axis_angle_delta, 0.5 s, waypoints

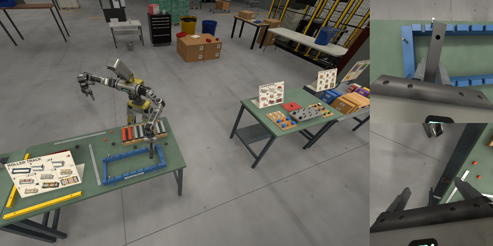R 330 -299 316, -1 0 -100, 26 97 0, 110. L 577 543 148, 38 18 -91, 44 -90 0, 26. Base. Camera 1254 1074 1314, -67 -22 -71, -35 94 3

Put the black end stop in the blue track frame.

right position: 0.0 0.0 0.0
left position: -3.6 6.6 -0.9; rotation: 0.00 -0.01 1.00 14.0; gripper: 0.0
base: -0.1 0.0 0.0
